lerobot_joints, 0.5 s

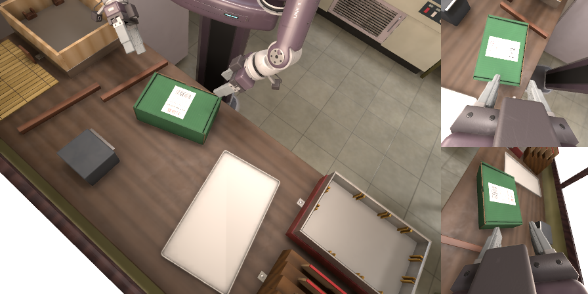R joints 32 13 49 121 -78 -57 -59, 368 -164 185, 56 62 -56, 72 -2 69, 60. L joints 11 27 17 117 -126 -43 30, 381 127 187, -2 -56 -83, -100 3 0, 60. Torso joints 808. Base. Camera 874 198 795, -43 -2 -90, -32 94 13
{"right_j1.pos": 31.8, "right_j2.pos": 12.6, "right_j3.pos": 48.6, "right_j4.pos": 121.0, "right_j5.pos": -78.3, "right_j6.pos": -56.7, "right_j7.pos": -59.4, "right_grip.pos": 64, "left_j1.pos": 11.1, "left_j2.pos": 26.6, "left_j3.pos": 16.8, "left_j4.pos": 116.8, "left_j5.pos": -126.0, "left_j6.pos": -42.7, "left_j7.pos": 29.5, "left_grip.pos": 64, "t1.pos": 807.7, "forward.pos": 0.0, "left.pos": 0.0, "turn_left.pos": 0.0}

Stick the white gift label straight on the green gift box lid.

{"done": true}
